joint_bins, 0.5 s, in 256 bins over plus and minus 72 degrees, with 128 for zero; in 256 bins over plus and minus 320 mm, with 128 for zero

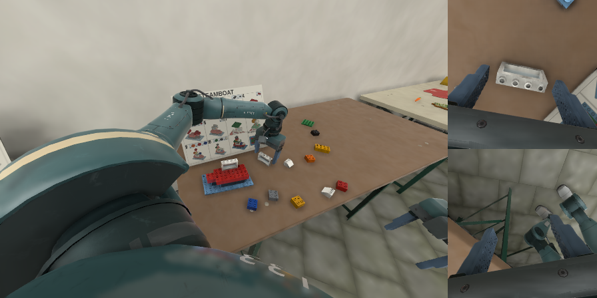R joints 85 29 -91 75 100 -86 -98, 513 -129 841, -18 15 -97, -59 -80 -2, 72. L joints 83 47 -92 76 -92 82 30, 540 316 812, -1 -1 -100, -1 100 -1, 85. Torso joints 320. Base. Head 50 40. Camera 85 65 1257, 50 58 -64, 76 -65 0

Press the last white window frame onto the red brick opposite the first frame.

128 128 128 128 128 128 128 167 127 127 128 127 128 127 128 121 128 128 128 128 128 128
